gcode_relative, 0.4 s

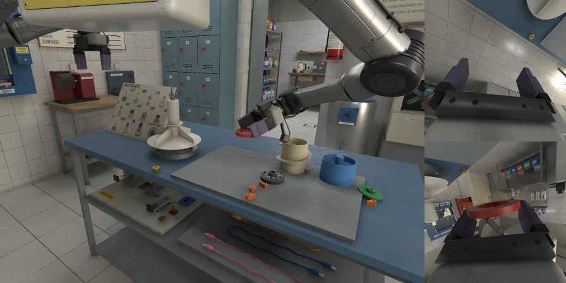R 312 -209 195, -50 74 -46, -83 -55 0, 82. L 289 344 375, 0 0 -100, 0 -100 0, 94. Base. Camera -438 -314 404, 90 27 -33, 29 -96 1

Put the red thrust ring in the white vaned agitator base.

T1 G91 G1 X39.4 Y77.7 Z35.7 A0.2 B-0.2 C-7.1 S77.6
